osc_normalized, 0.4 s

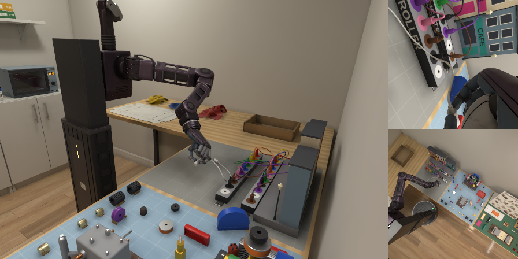R -38 -610 98, -55 -10 -83, 19 -98 0, 2, tips 14 30 90, 15 50 92, 5 38 53, -9 36 47, -18 35 43. Base. Camera -612 -1045 490, 74 58 -35, 63 -78 3

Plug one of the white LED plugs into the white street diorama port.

[0.003, -0.025, 0.105, 0.009, -0.047, -0.052, 1.00, 0.000, 0.000, 0.000, 0.000, 0.000, 0.000, 0.000, 0.000, 0.000, 0.000, 0.000, 0.000, 0.000, 0.000, 0.000, 0.000, 0.000, 0.000]
